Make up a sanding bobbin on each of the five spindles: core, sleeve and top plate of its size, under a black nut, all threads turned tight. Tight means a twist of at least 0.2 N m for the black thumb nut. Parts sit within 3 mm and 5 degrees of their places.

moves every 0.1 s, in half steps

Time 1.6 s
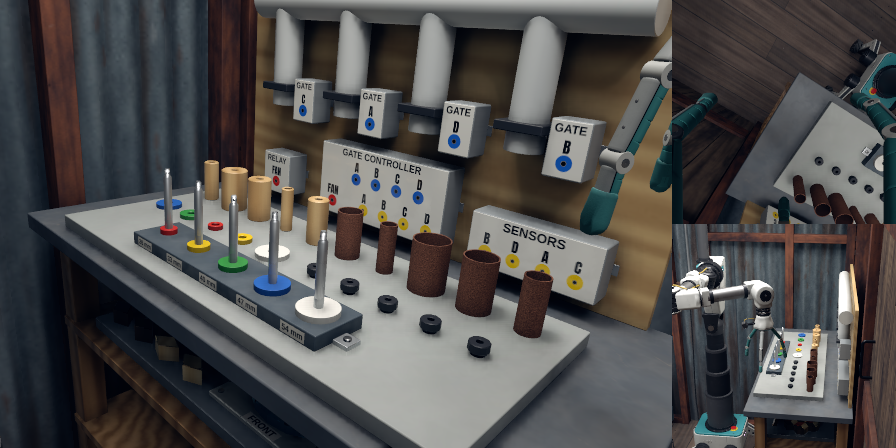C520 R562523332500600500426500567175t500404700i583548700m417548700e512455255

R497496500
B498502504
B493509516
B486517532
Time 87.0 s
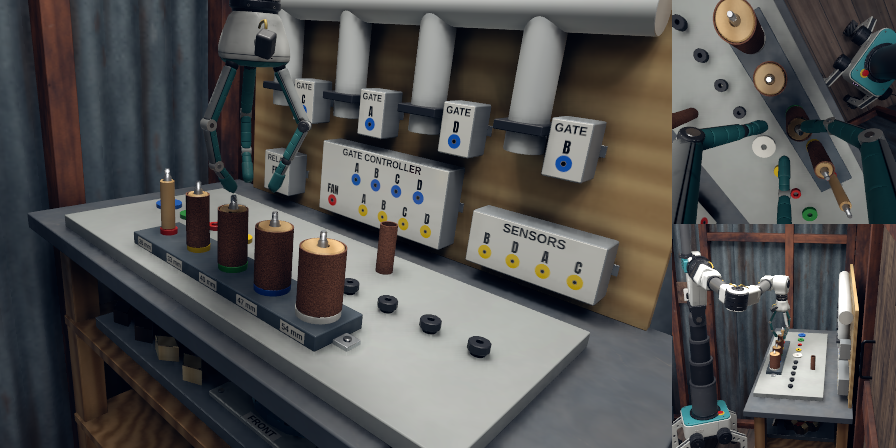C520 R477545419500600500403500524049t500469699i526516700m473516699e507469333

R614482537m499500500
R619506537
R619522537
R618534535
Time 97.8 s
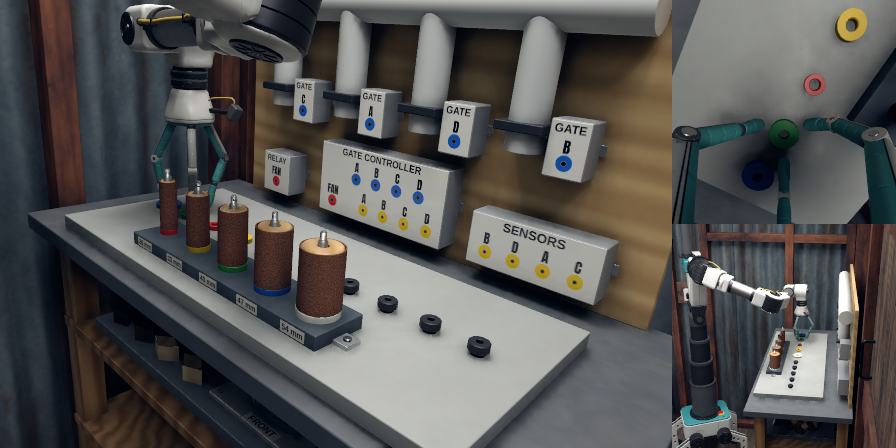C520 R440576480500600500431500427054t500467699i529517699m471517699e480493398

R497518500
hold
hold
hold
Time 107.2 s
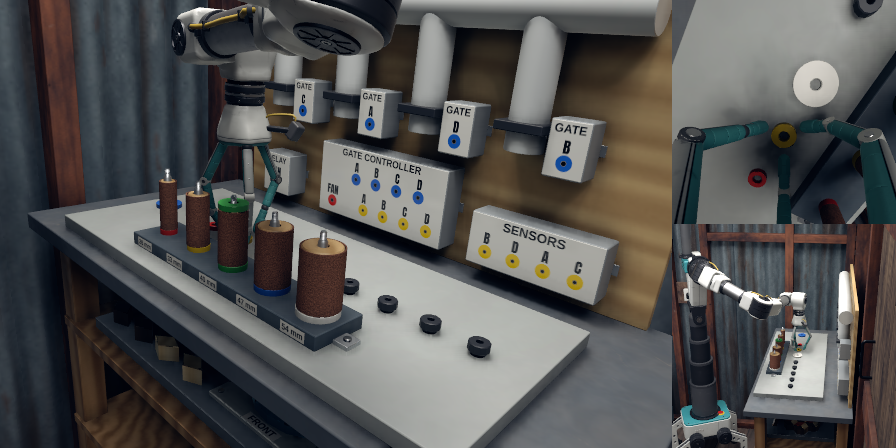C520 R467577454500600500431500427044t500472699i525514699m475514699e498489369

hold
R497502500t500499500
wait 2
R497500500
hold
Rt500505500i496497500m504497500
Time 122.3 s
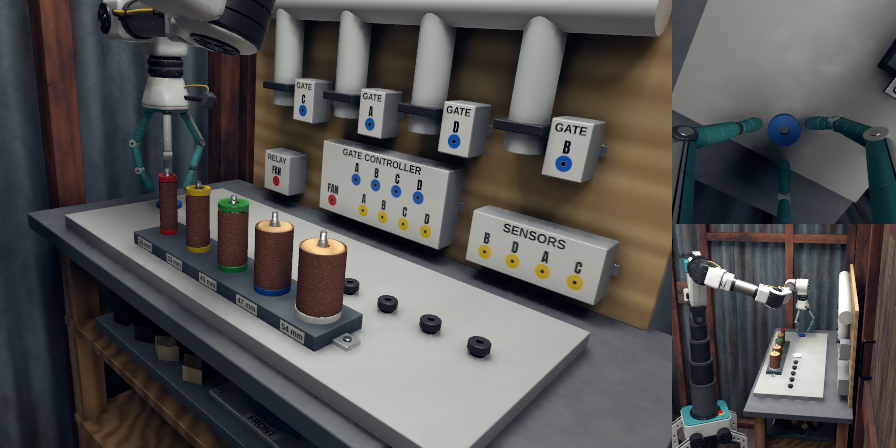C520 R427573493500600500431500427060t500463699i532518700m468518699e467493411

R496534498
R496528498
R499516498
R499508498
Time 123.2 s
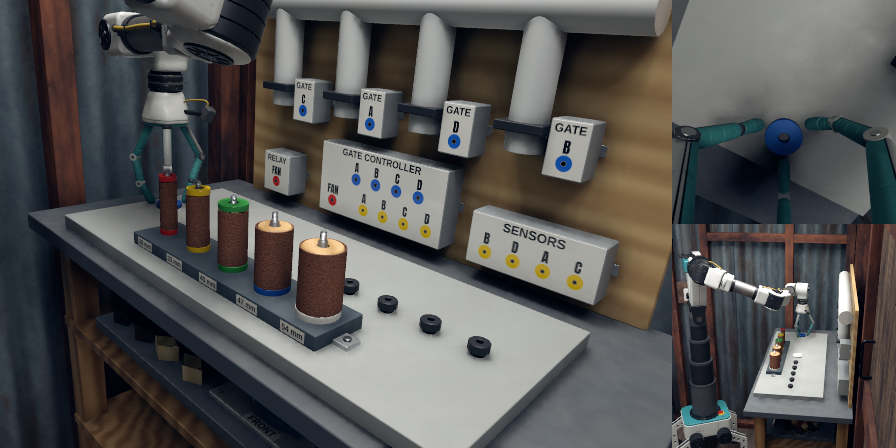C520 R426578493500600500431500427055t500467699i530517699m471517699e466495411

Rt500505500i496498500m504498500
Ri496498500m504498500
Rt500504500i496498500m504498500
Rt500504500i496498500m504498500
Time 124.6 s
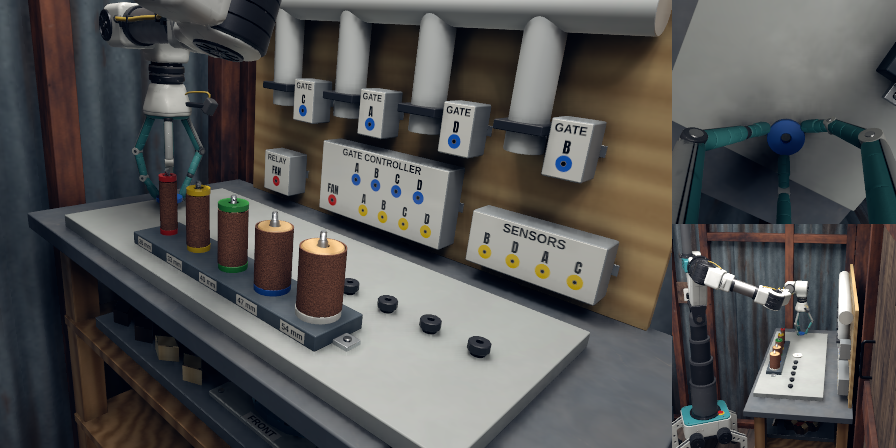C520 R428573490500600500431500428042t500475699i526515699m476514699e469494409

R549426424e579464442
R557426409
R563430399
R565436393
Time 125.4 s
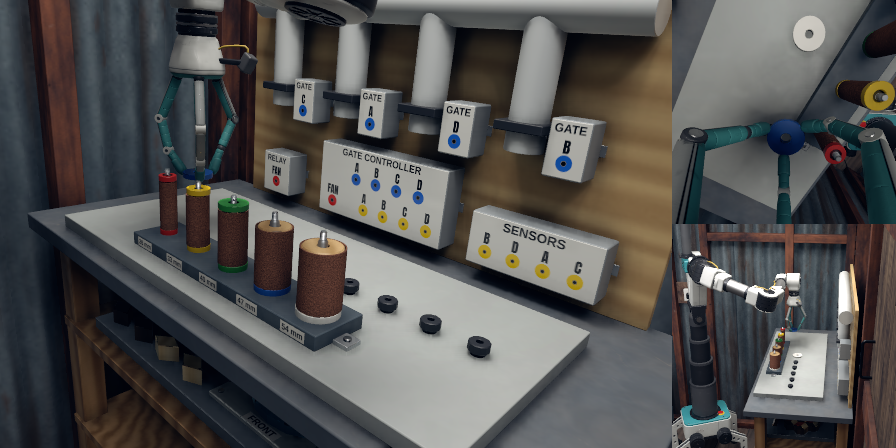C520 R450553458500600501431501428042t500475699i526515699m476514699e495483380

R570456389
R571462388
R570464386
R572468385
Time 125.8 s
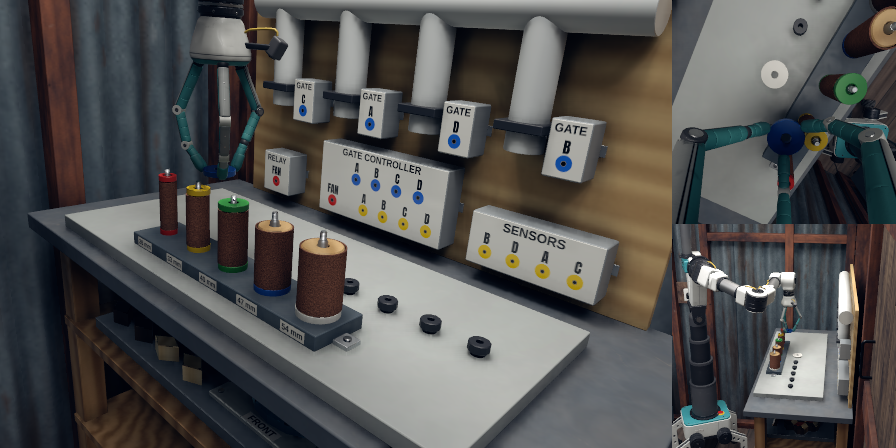C520 R462547439500600501431500427042t500475699i526515699m476514699e504477360

R572472385
R572478385
R571486383
R568494390
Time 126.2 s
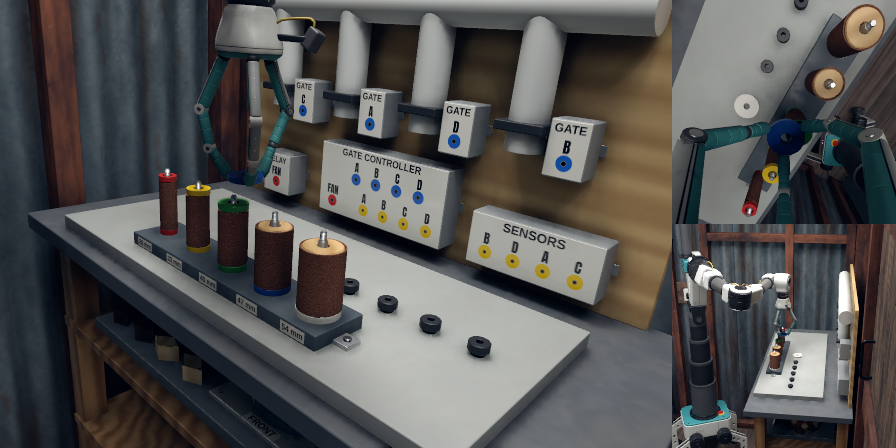C520 R475544420500600500431500428042t500475699i526515699m476514699e507469337

R563500399
R553506416
R540510436
R525508457
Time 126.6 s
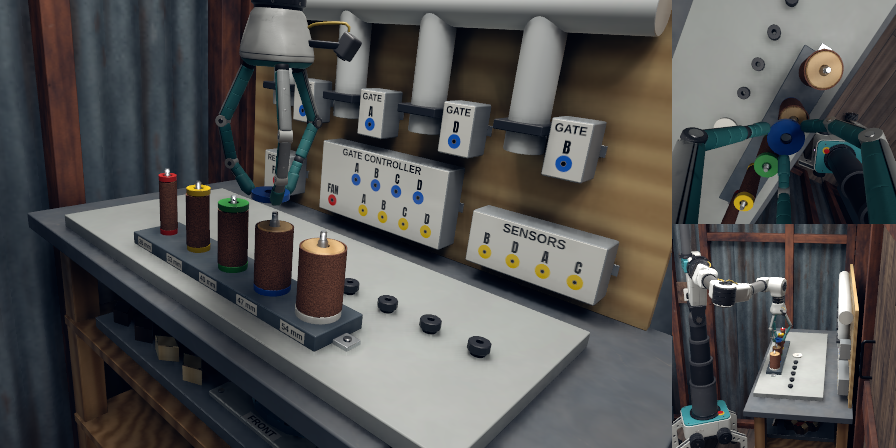C520 R484545406500600500431500428042t500475699i526515699m476514699e505461319

R513506473i491495498m509497498
R505502486
hold
hold
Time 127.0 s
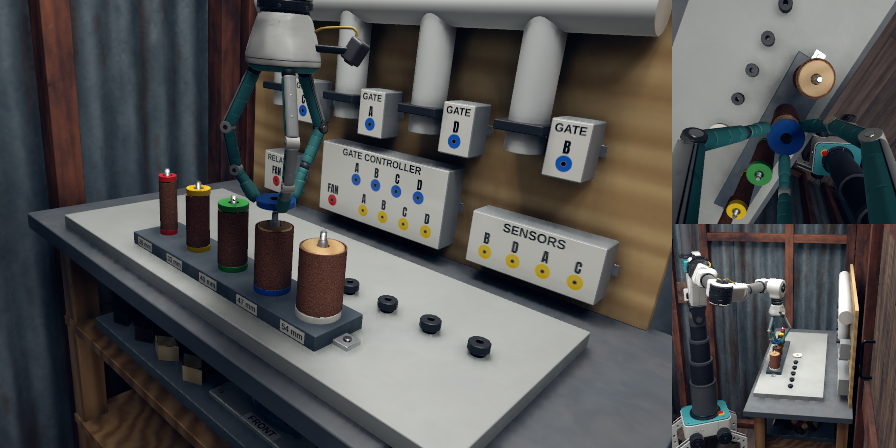C520 R485546404500600500431500428042t500475699i526515699m476514699e504460315

hold
R497502500
R497506500
R497514500
R496518498
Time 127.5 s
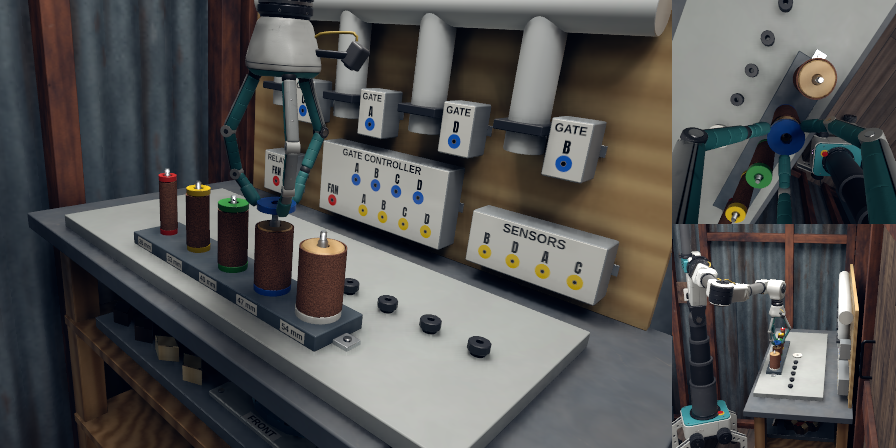C520 R485548404500600500431500428042t500475699i526515699m476514699e504460315

R496522498
R496522498t500505499m508495498
R497520500
R497514500
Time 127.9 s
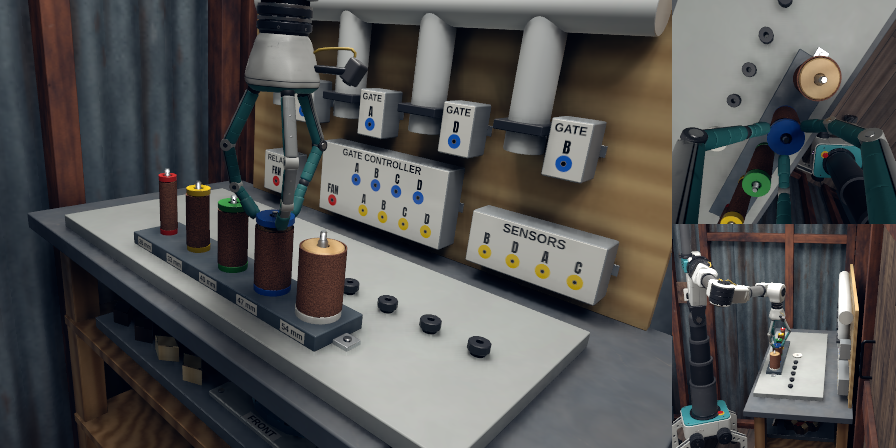C520 R485552404500600500431500428042t500475699i526515699m476514699e504460316

R497508500
hold
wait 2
R497496500t500503500i495498499m504498499
R497492500t500501500i500500501m500500501
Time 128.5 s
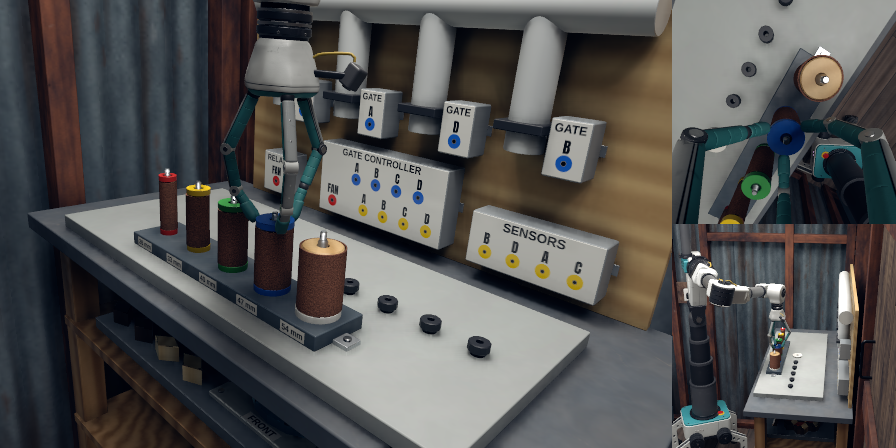C520 R485552404500600500431500428043t500474699i526515699m476514699e505461316

R497484500t500499500i501500500m499501500
R497472502t500498500i501501500m499501500
R495456516t500497499i502501499m498501499
R492446536t500497500i502501500
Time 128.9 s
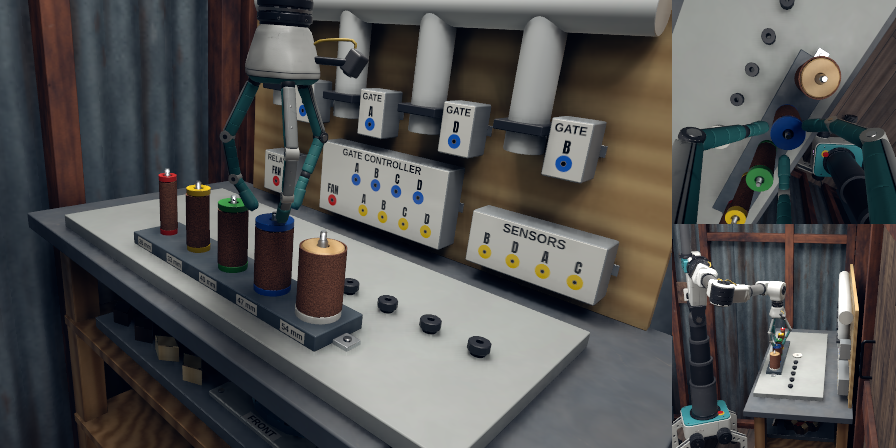C520 R485548405500600500431500428048t500472699i528516699m474515699e505460316

R488462571t500490500i507504500m493504500
R485492598t500489501i507504500m492505500
R484528613i505503500m493504500e511552613
R484554613e504552614
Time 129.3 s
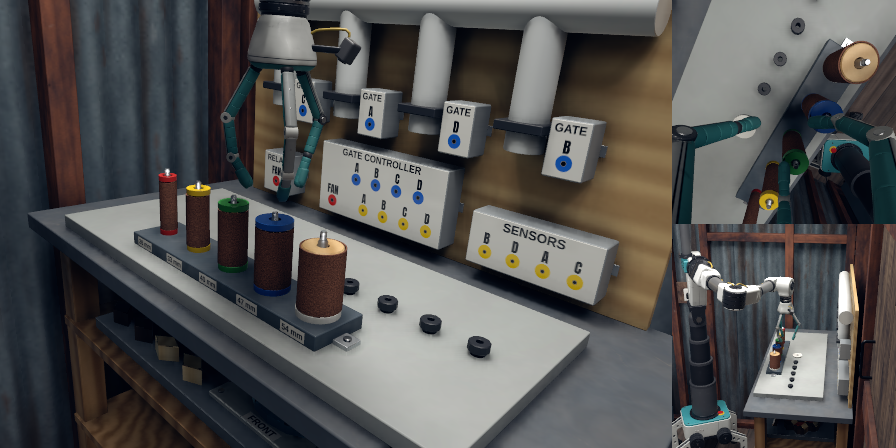C520 R483547421500600500431499427067t500461700i534520699m466520699e507467330

R484574603t500499500e497552604
R486586592e492552590
R487590577e490546574
R489586560e488542558
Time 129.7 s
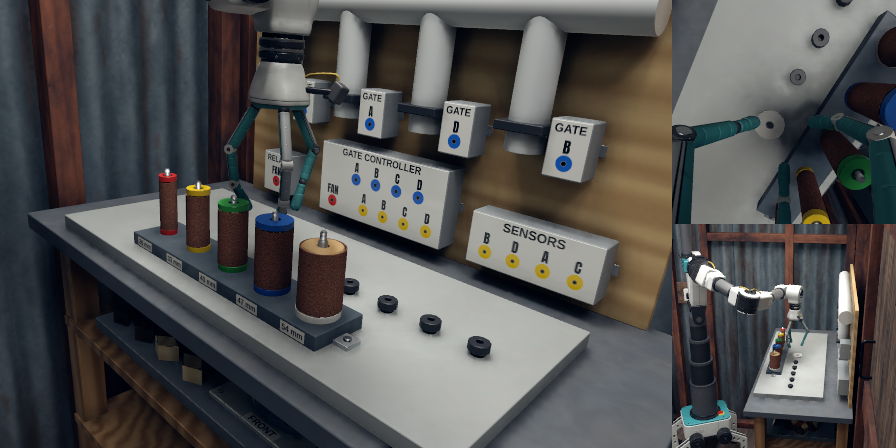C520 R481562436500600499431499428067t500460700i534520699m465520699e506476347

R491570542
R493552528
R495532514
R498516507
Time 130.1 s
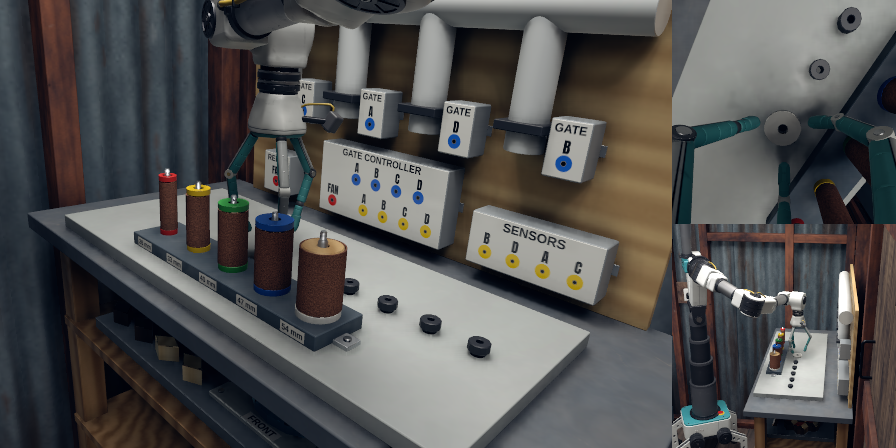C520 R481571441500600500431500427067t500460700i534520699m465520699e504481354

R497506502
hold
hold
hold
R498510497
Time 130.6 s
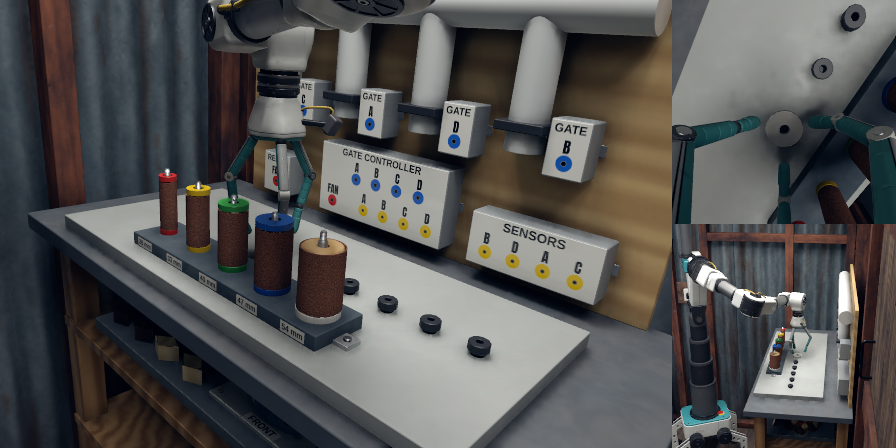C520 R481572442500600500431500427067t500460700i534520699m465520699e504481354

R498522497
R498532497
R497534500
R497526500
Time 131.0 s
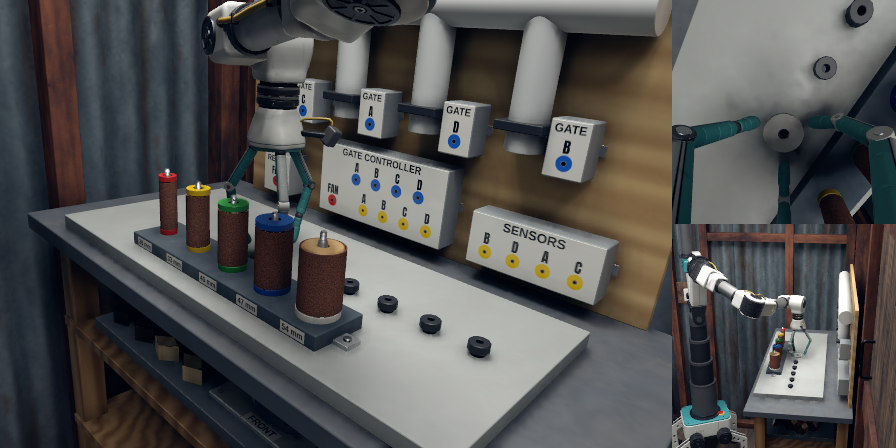C520 R481576441500600500431500427067t500460700i534520699m465520699e503483355

R499518498
R499508498
hold
hold
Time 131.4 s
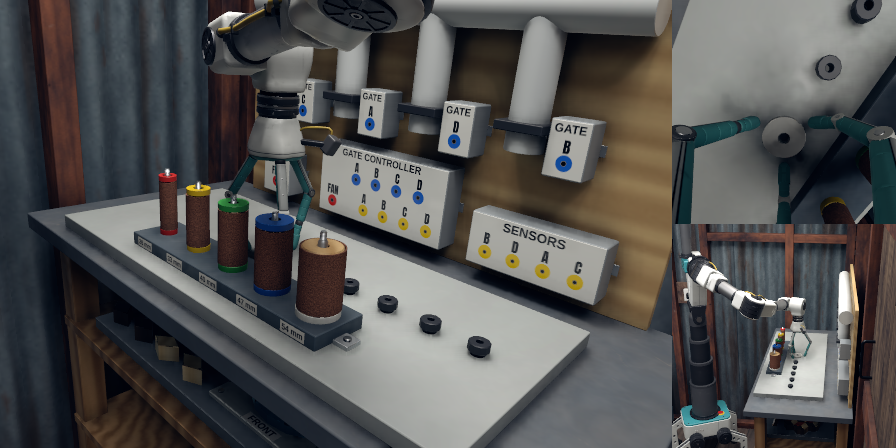C520 R481578441500600500431500428067t500460700i534520699m465520699e503484355

Rt500505500i496497500m504498500
hold
Rt500505500
Rt500505500i496498500m504497500
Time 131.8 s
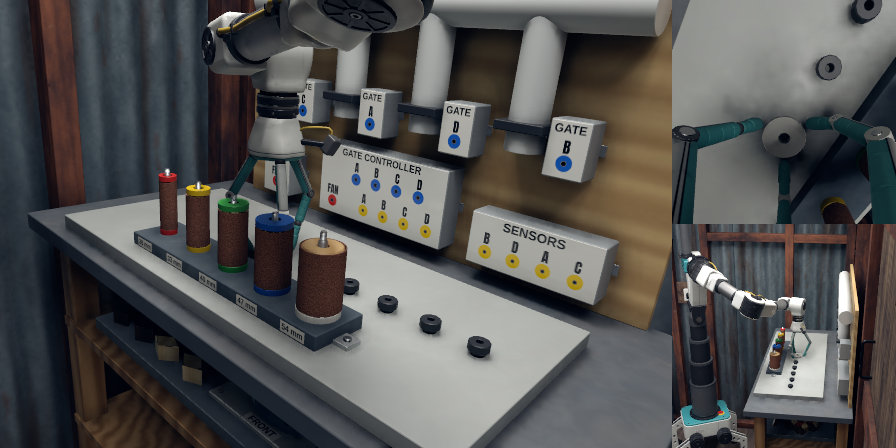C520 R481578441500600500431500428060t500464700i532518699m468519699e503484355

Rt500505500i496498500
Rt500505500i496498500m504497500
Rt500505500i496498500m504498500
Rt500505500i496498500m504498500
Rt500502500i499499500m501499500
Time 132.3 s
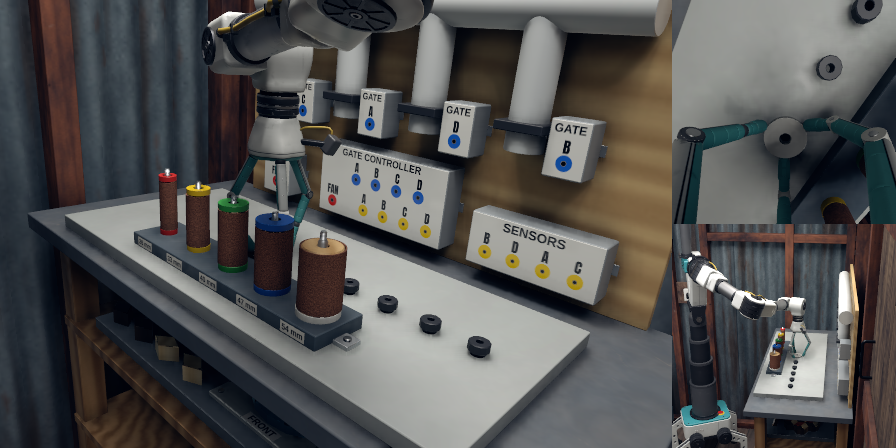C520 R481578442500600500431500428052t500470700i529517699m472517699e503484355

Rt500505499i493496499m507496499
Rt500507498i491494498m509494498
Rt500508498i490494498m510494498
R498494497
R498484497
R500462490
R504434482
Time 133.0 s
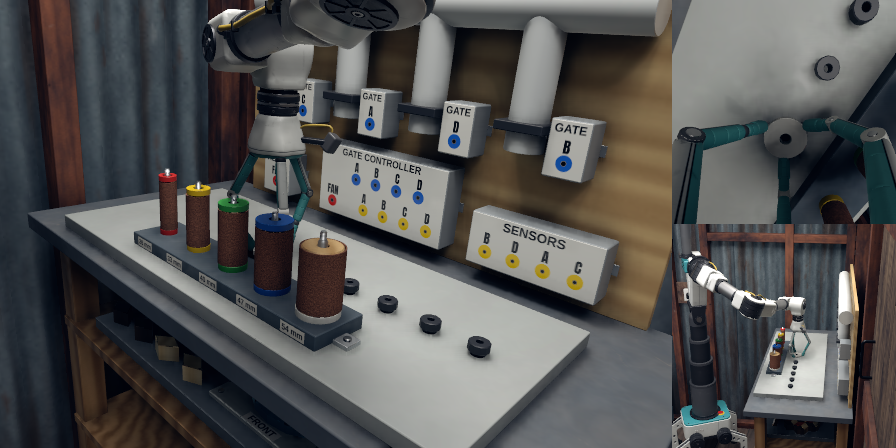C520 R481577441500600500431500427049t500471699i528516699m472516699e503483354

R510410463
R516394444
R526390424
R531398407
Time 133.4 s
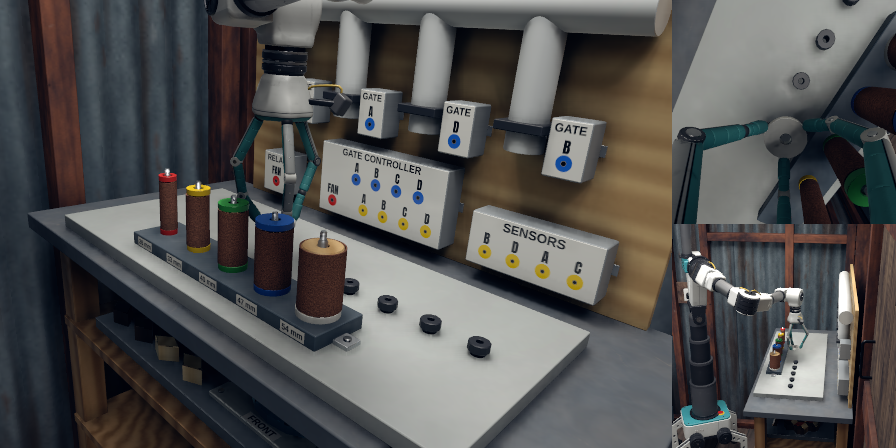C520 R484561434500600500431501428049t500471699i528516699m472516699e506475345

R537408396
R539420387
R541434380
R542446375
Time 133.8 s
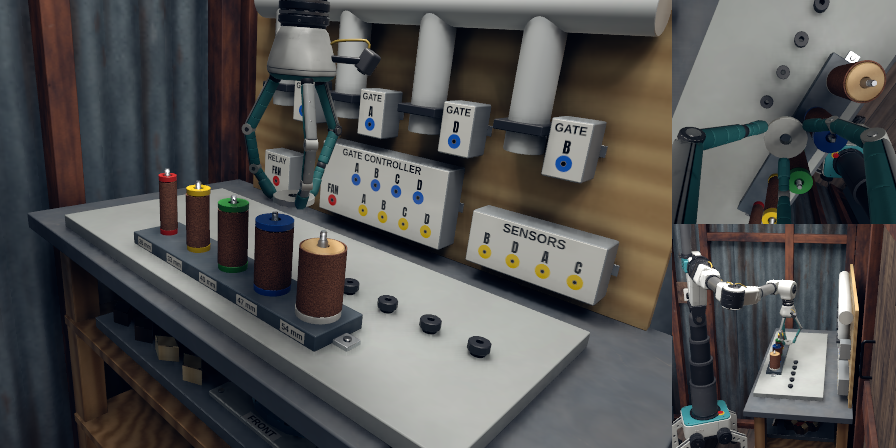C520 R491548416500600501431501428049t500471699i528516699m472516699e506464325

R543464376
R540482386
R533498404e467458408
R524510428i490495498m510496498
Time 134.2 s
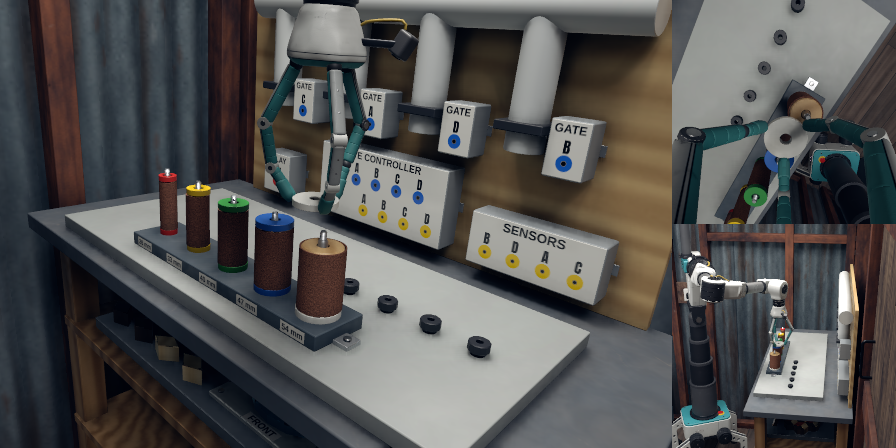C520 R498544396500600500431500428049t500471699i528516699m472516699e501454306

R514512452
R507510472
R502506486
hold
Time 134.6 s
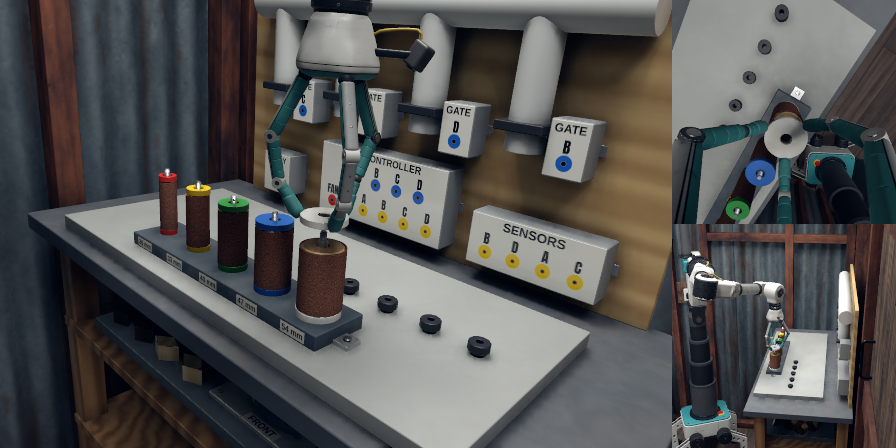C520 R500546390500600500431500428049t500471699i528517699m473517699e499452300

hold
hold
R497500500
R497506500
R497512500
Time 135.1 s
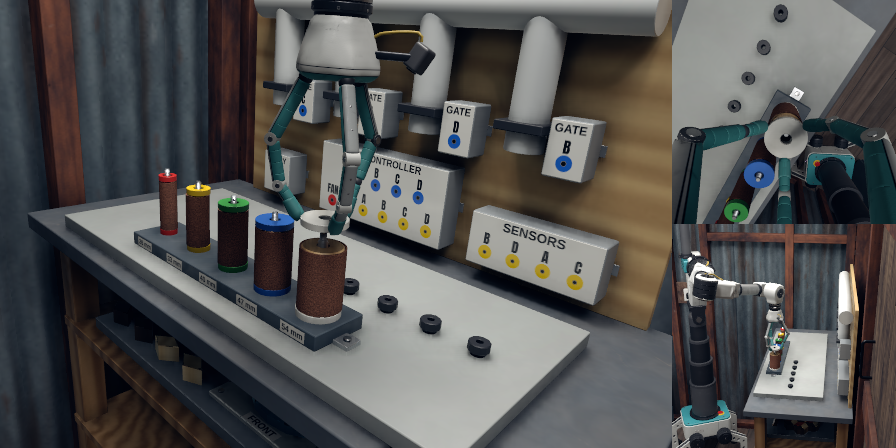C520 R500546390500600500431500428049t500471699i528517699m473517699e499452300

R496518498
R496522498
R496524498
R497520500
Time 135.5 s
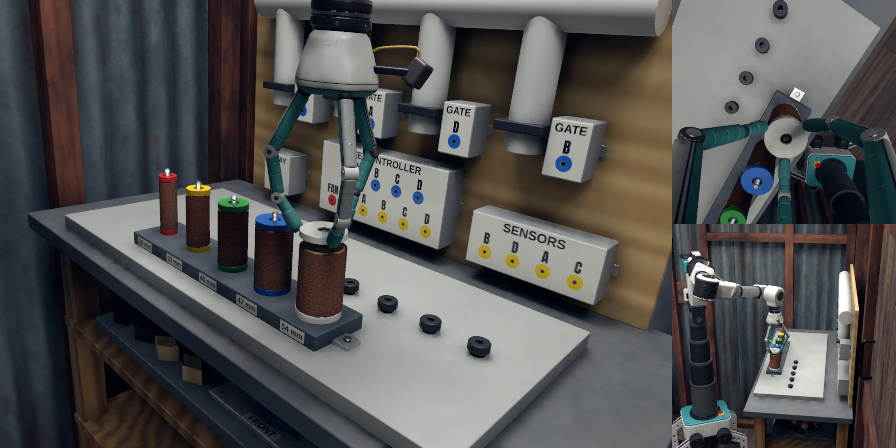C520 R500550390500600500431500427049t500471699i528517699m473517699e499453301

R497514500
R497506500t500506499i490496498m510495498
R497502500
hold
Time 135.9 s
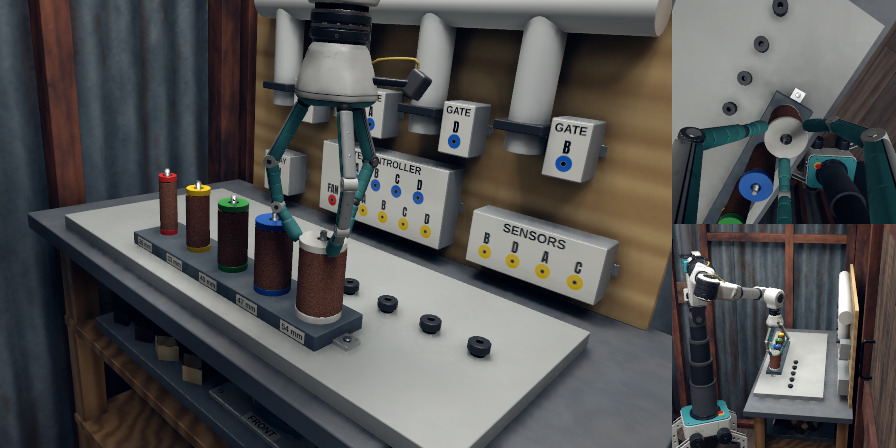C520 R500552390500600500431500428049t500471699i528517699m473517699e499453302

hold
Rt500503499i495498499m505497499
R497494500t500500499i500500501m500500501
R497488500t500499500i501500500m499501500
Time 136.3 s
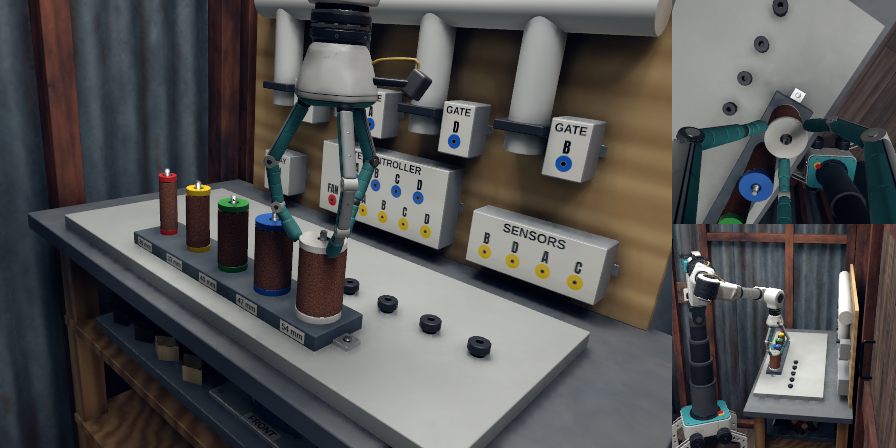C520 R500552390500600500431500428052t500471699i529518700m471517700e499453302

R497478500t500498500i501501500m499501500
R497458500t500498500i502501499m498501499
R496442498t500495500i503502500m497502500
R498448497t500492500i505503500m495503500
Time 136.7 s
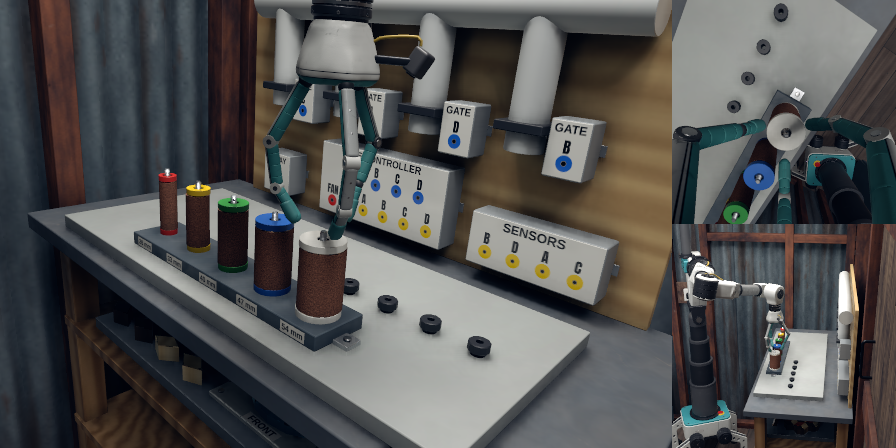C520 R500546390500600500431500428058t500467699i531519699m469519699e499452300

Ri503501500m497501500
Ri502500500
Rm499500500
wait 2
Rt500496501i503501501m497502501
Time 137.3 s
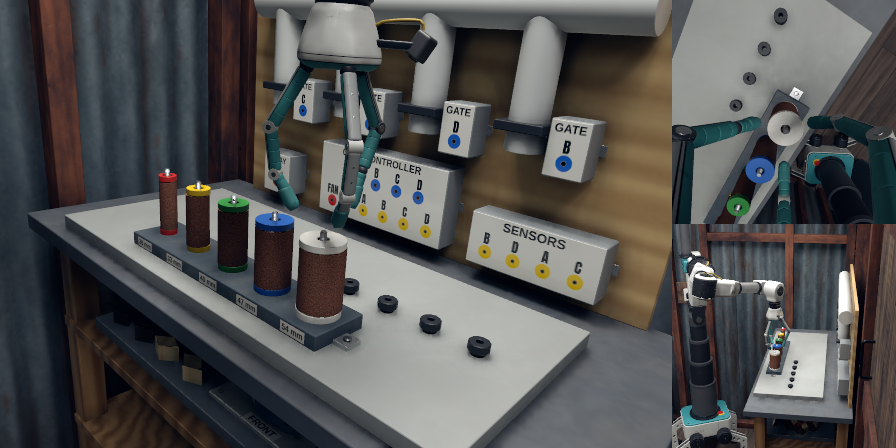C520 R500544390500600500431500428065t500461699i534520699m466520699e498451300

Rt500483503i515508503m485508503
Rt500465503i532518503m468518503
Rt500453500i540524500m460523500
Rt500465498i534520497m466520497
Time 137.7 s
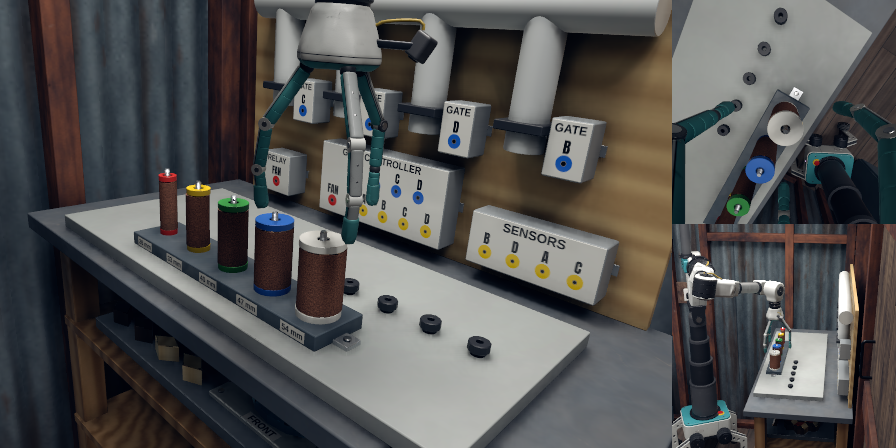C520 R500544390500600500431500428137t500425703i565537703m435537703e498451300

Rt500479497
Ri507504498m493504498
hold
hold
R496498508t500505500i495497500m505497500
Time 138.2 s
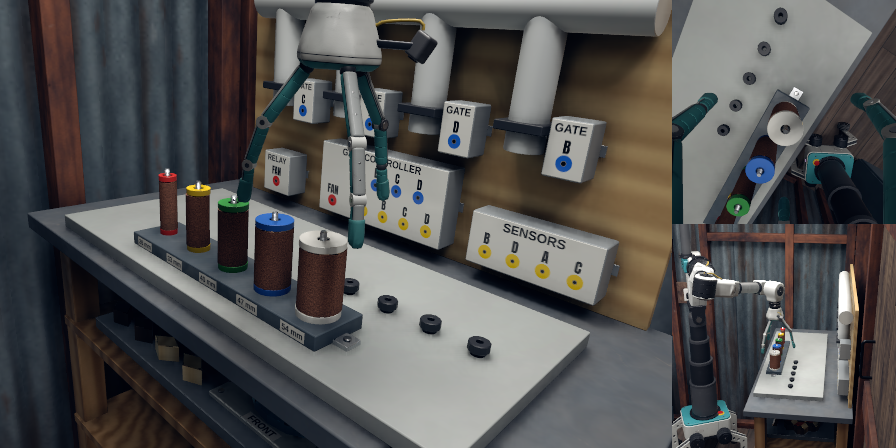C520 R500544390500600500431500428175t500404700i583548700m417548700e498451300

R496498518t500511500i490494500m510495500
R495498531t500511500i490494500m510495500
R494496539t500511499i491495499m509495499
R493496548t500511500i491495500m509494500
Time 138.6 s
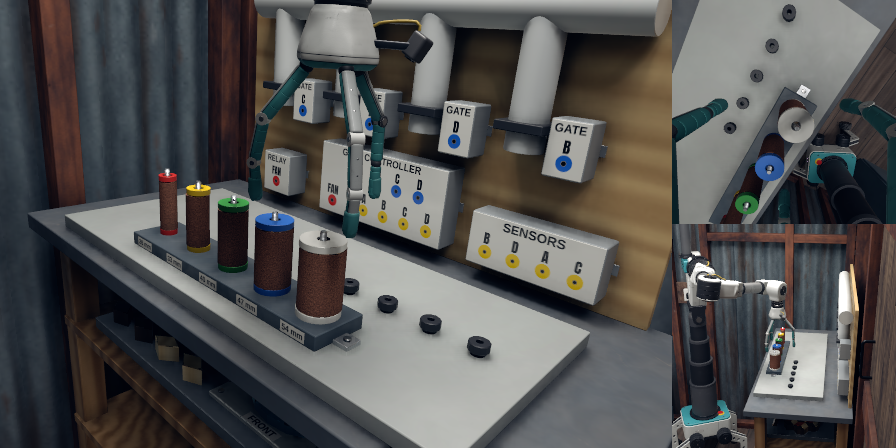C520 R500544395500600500431500427149t500419699i570540700m430541700e500453303

R494496552t500512500i490494500m509494500
R494498556t500512500i490494500m510494500
R494498559t500512500i490494500m510494500
R492498560t500512500i490494500m510494500
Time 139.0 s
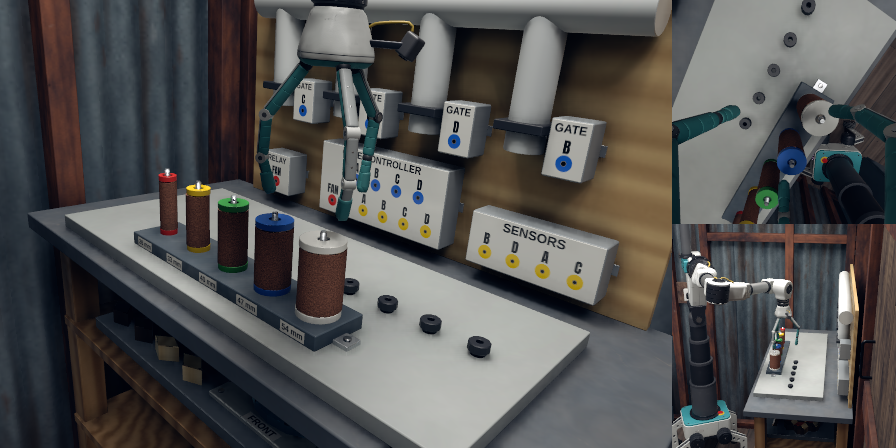C520 R500544403500600500431500427122t500433699i559534700m441534700e503458312

R492496560t500512500i490494500m510494500
R493496558t500512500i490494500m510494500
R494496556t500512500i490494500m510494500
R495498554t500512500i490494500m510494500
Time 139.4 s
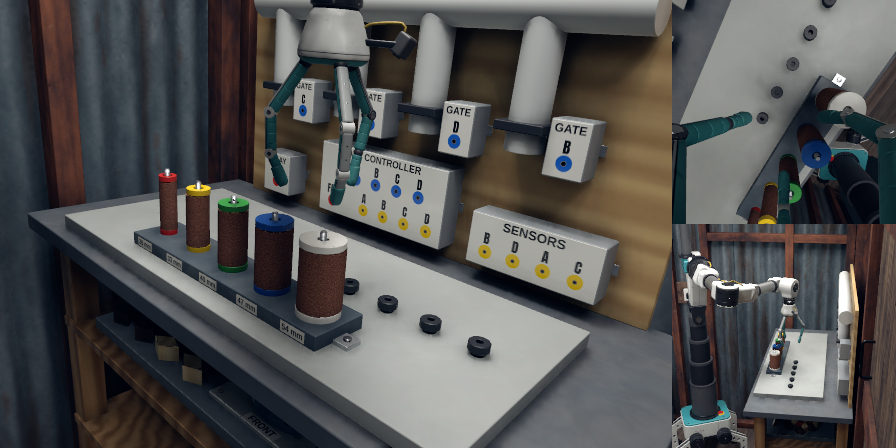C520 R499544414500600500431500428088t500451700i544525700m455526700e506462322

R494498549t500512490i490494496m510494497
R495498544t500512480i490494486m510494487
R494496539t500512470i490494477m510494478
R494496532t500511478i490494473m510494472
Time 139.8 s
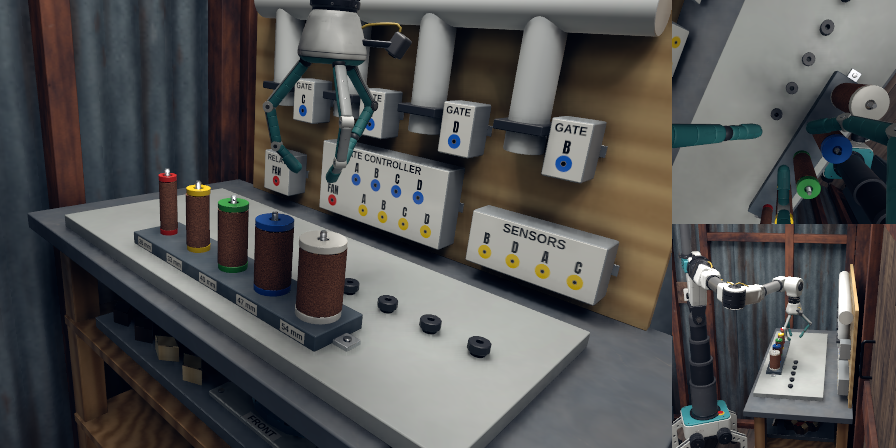C520 R498544421500600500431500428057t500466679i531518686m469518687e507466330

R495496526t500504489i491495482m509495481
R496498518t500503498i497499492m503499491
R495500511t500503500i498499498m502499498
R496514505t500502499i497499499m503499499
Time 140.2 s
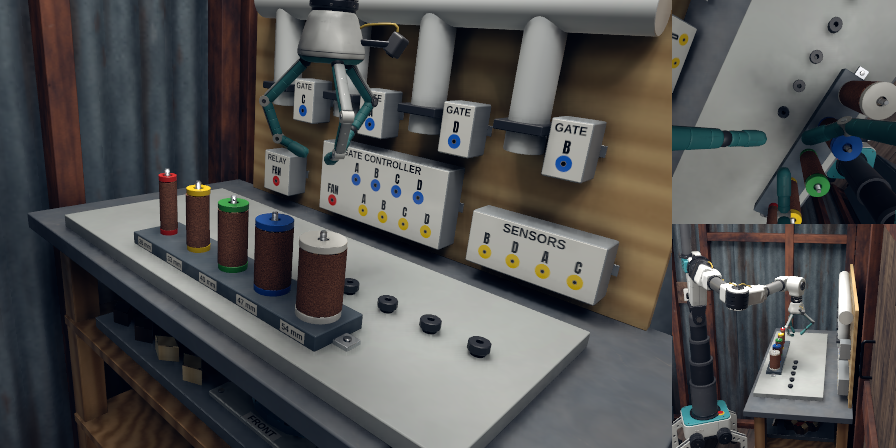C520 R498544425500600500431500428041t500474668i523513668m476514668e507468333

R496530501t500504498i494496497m507496497
R497556500t500501500i499500500m501500500e500504500
R499578498t500500501
R499598498
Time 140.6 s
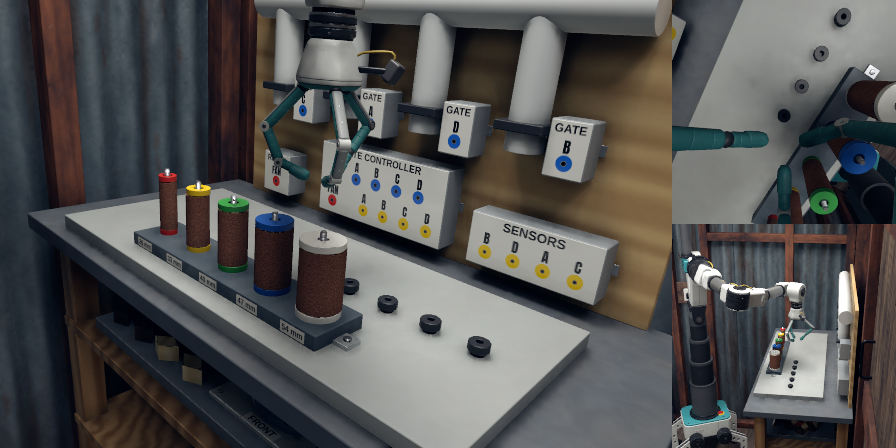C520 R498554425500600500431500428037t500475667i521513667m479513667e507469334

R497608500
R496606498i501500500
R496594498
R496574498
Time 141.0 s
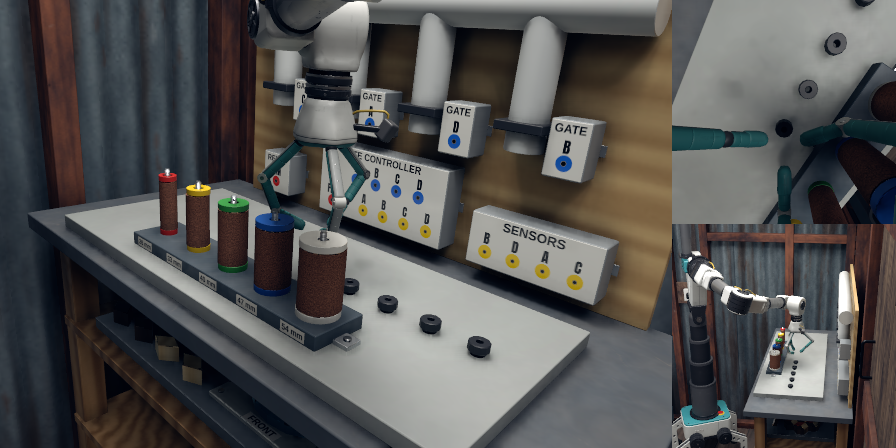C520 R498571425500600500431499427038t500475668i522513667m478513667e506473337

R498554497
R496532498
R499516498
R497506500
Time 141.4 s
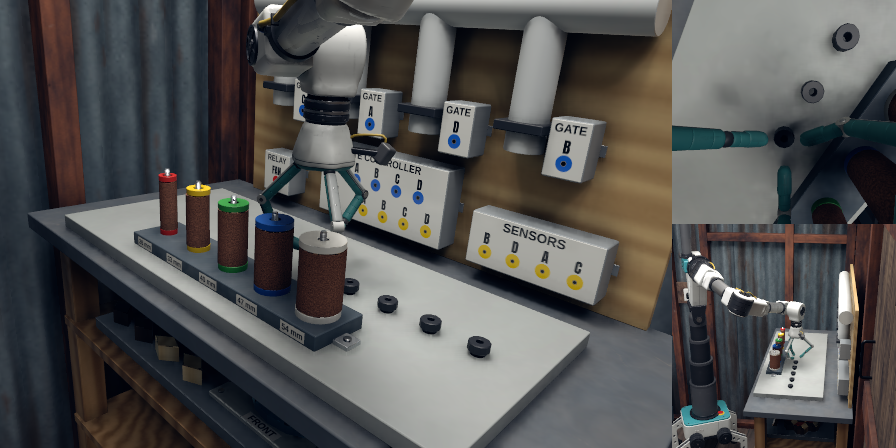C520 R498577425500600500431500427038t500475668i522513667m478513667e506476338

hold
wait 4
R499494498
hold
hold
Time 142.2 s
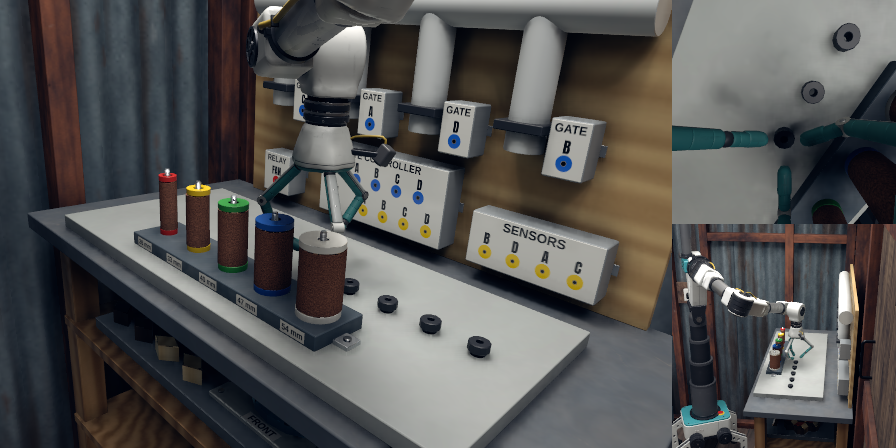C520 R498577425500600500431500428038t500475668i522513667m478513667e506476338

hold
hold
R496510498
R496524498
R496538498
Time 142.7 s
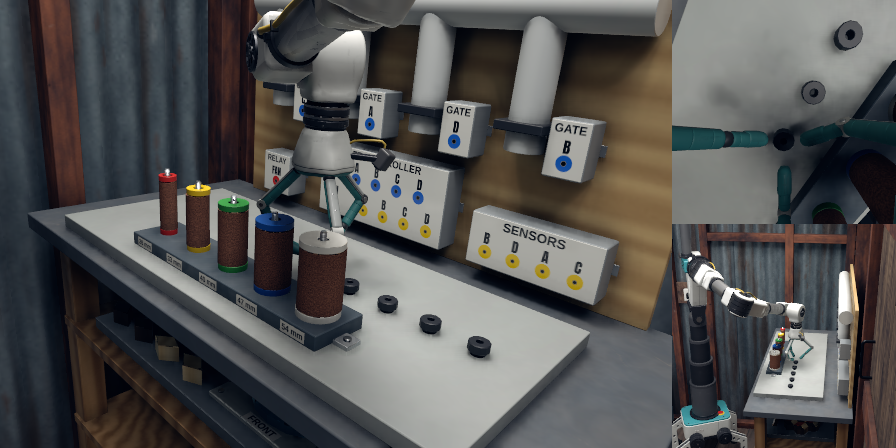C520 R498580425500600500431500427038t500475668i522513667m478513667e506476338

R497540500
R497532500
R496520498
R496508498
